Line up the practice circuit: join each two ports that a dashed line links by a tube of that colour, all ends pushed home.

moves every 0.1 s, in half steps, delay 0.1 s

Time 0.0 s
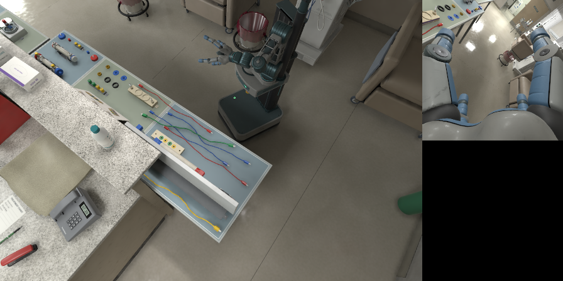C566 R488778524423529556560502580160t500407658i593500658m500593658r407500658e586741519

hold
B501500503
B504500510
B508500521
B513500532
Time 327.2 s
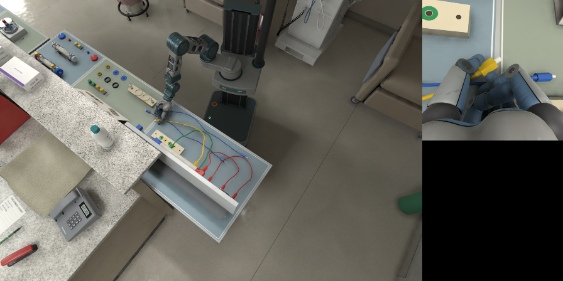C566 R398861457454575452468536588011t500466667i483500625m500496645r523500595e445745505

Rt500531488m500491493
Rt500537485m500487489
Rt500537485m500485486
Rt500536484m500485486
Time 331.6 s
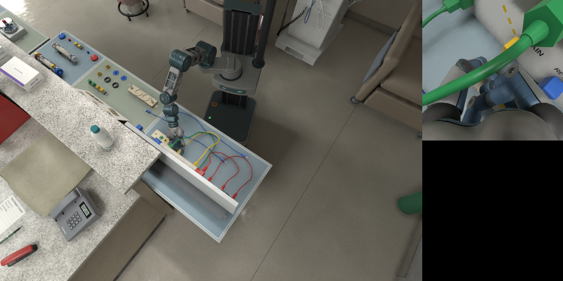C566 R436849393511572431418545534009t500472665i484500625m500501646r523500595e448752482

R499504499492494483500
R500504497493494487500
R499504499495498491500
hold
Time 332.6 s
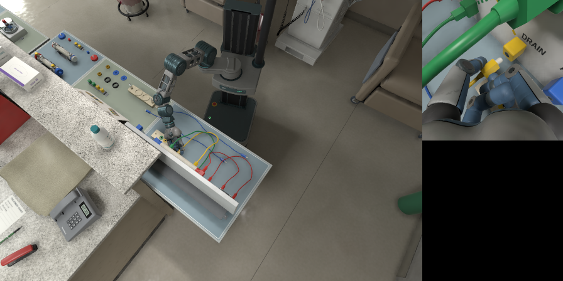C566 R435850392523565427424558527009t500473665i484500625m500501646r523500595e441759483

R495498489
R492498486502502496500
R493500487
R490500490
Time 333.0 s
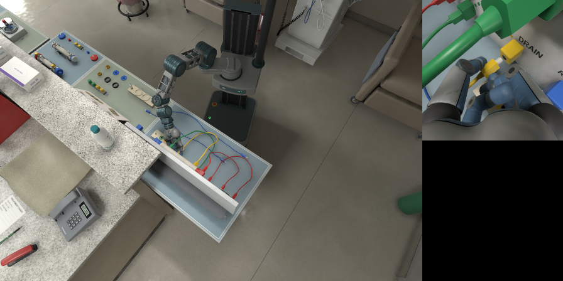C566 R434850390524565428426560529009t500473665i484500625m500501646r523500595e440760481

R495500491
hold
R499500499
hold
hold
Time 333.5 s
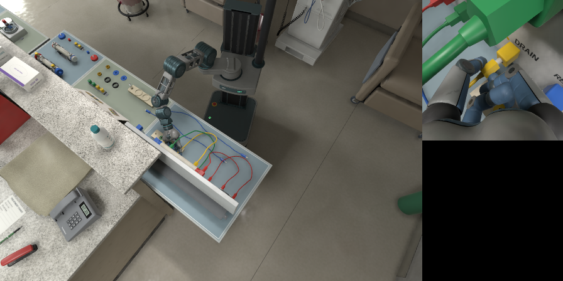C566 R433850389524565428426560529009t500473665i484500625m500501646r523500595e440761480

hold
R497498497
R495498494
R492498491
R490498490
hold
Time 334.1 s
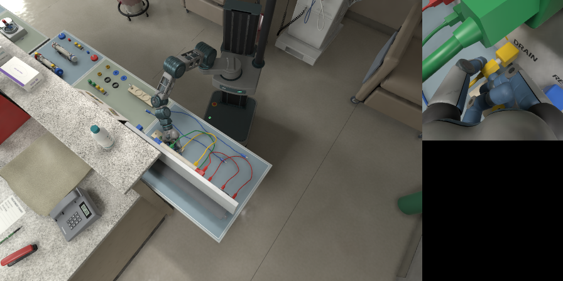C566 R433850388525565428426560529009t500473665i484500625m500501645r523500595e439761480

R492496491499502501500
hold
hold
hold
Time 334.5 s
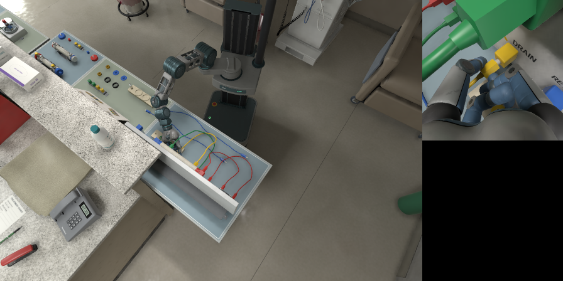C566 R432850388525565428425560529009t500473665i484500625m500501645r523500595e439761480

hold
hold
Rt500487498m500512504
Rt500488497m500509501
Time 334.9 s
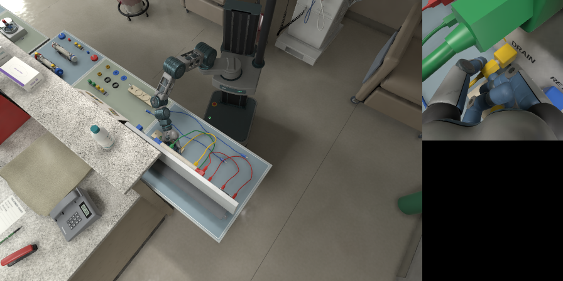C566 R432850387524565428425560529009t500473665i484500625m500501645r523500595e439761479

Rt500488497m500508500
Rt500485497m500510501
Rm500517508
Rt500497498m500514508
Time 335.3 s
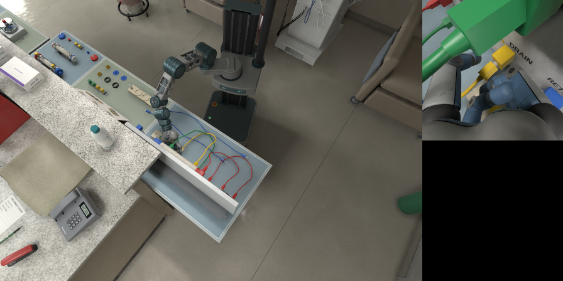C566 R432850387524565428425560529036t500456661i484500625m500512647r523500595e439761479

Rt500505498m500508506
Rt500507498m500504504
Rm500504504
Rt500503499m500503503
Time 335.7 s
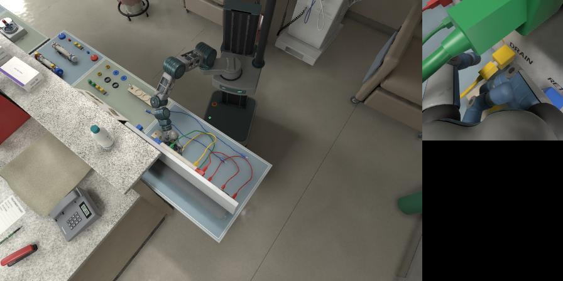C566 R432850387524565428426560529046t500459658i484500625m500524655r523500595e439761479

hold
hold
R508500509
R515498519
R521496522503504500500
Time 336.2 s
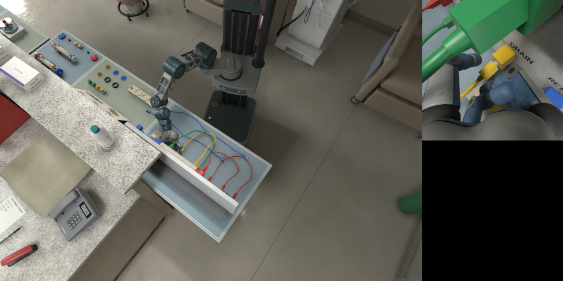C566 R432850387524565428426560529046t500461658i484500625m500526657r523500595e439761480

R519496520507510502500
R518494510513518505500
R515492505514524506500
R513492499514524506500
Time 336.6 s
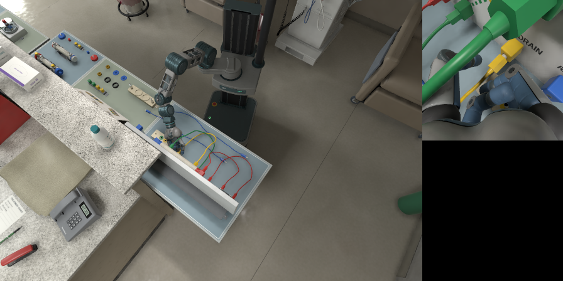C566 R436849391518568429427558537046t500461658i484500625m500526657r523500595e444754481

R510492499513520505500e540472495
R507494499508512503500
hold
hold
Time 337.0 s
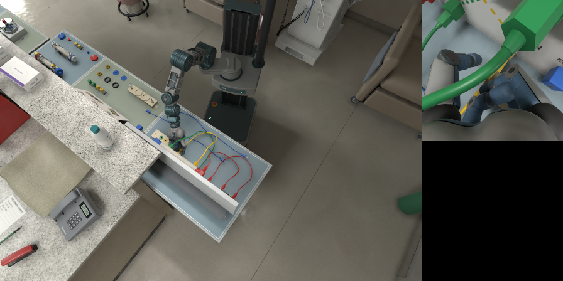C566 R437848392506574433432552551046t500461658i484500625m500526657r523500595e451748481

hold
hold
Rt500515502m500491501
Rt500512504
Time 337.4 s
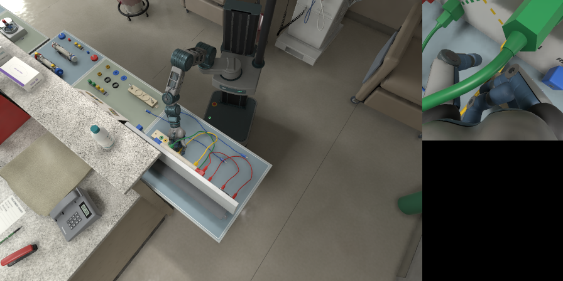C566 R437848392506574433432552551046t500461658i484500625m500526657r523500595e452748481

Rt500514503m500491501
Rt500520497m500490500
Rt500519495m500489498
hold
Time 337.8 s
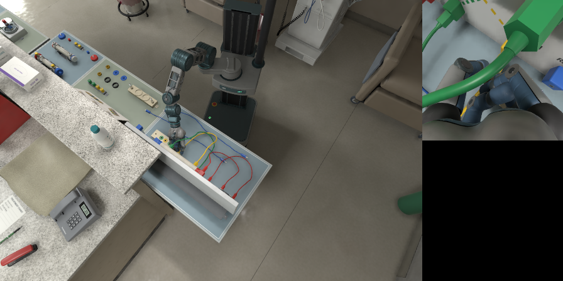C566 R437848392506574433431552551013t500483660i484500625m500515658r523500595e452748481

Rm500493498
Rt500506498m500490496
Rt500509496m500486493
Rt500512495m500482491
Rt500514493m500481489
Rt500516491
Rt500517489
Rt500492497m500501498
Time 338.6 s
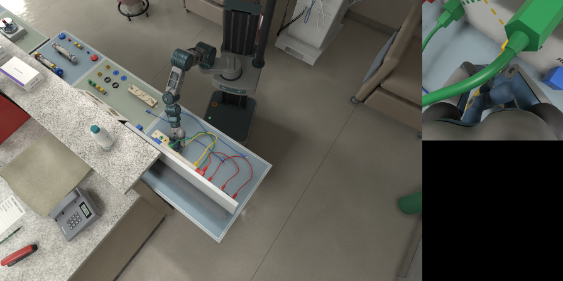C566 R437848392506574433431552551002t500490658i484500625m500511659r523500595e452748481

Rt500488498m500509500
Rt500488498
Rt500488501m500510501
Rt500497502m500504500
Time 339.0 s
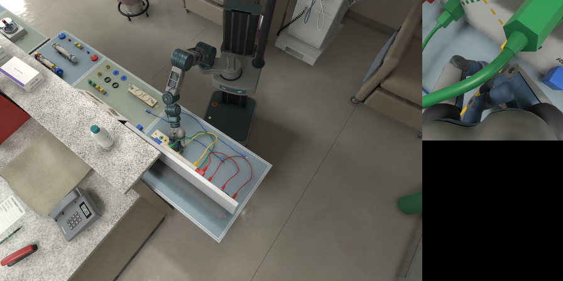C566 R437848392506574433431552551020t500479656i484500625m500518658r523500595e452748481

Rt500502502m500501500
hold
hold
Rm500499500
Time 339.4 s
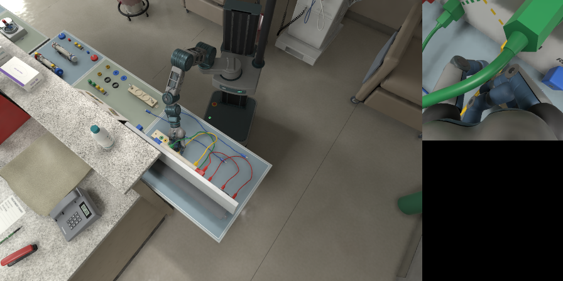C566 R437848392506574433431552551022t500479658i484500625m500521658r523500595e452748481

Rt500501500m500499499
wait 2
R501504499
R503506497
hold
R503502497
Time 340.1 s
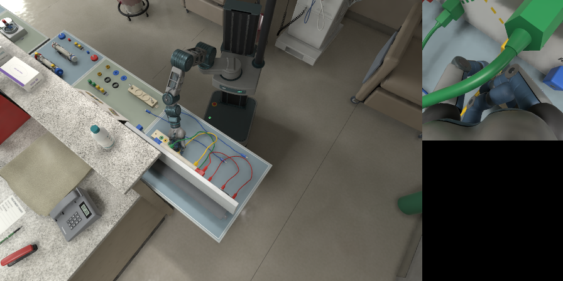C566 R438849391506574433432552551020t500480658i484500625m500519657r523500595e452748480

R501500499
hold
hold
Rt500512499m500491500
hold
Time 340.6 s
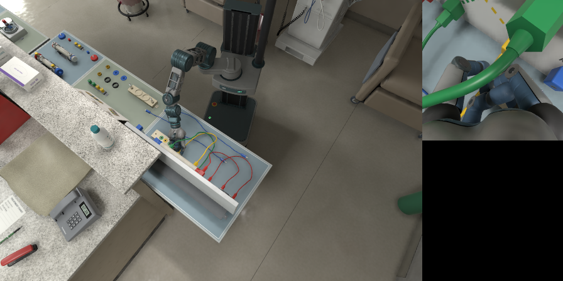C566 R438849391506574433432552551020t500480658i484500625m500519657r523500595e452748480

Rm500490499
Rm500493499
Rt500506498m500488496
Rt500509496m500485494
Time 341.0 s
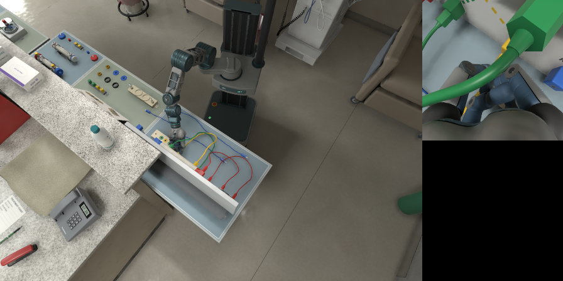C566 R438849391506574433432552551005t500489658i484500625m500513658r523500595e452748480

Rt500513494m500483492
Rt500515492m500481489
Rt500518489
Rt500521487
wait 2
R495498491
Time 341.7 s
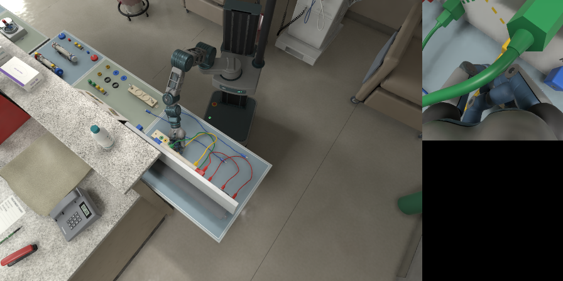C566 R438849391506574433431552551004t500489658i484500625m500512659r523500595e452748480

R491496484
R488492481
R484492483
R481490482t500504498m500493497
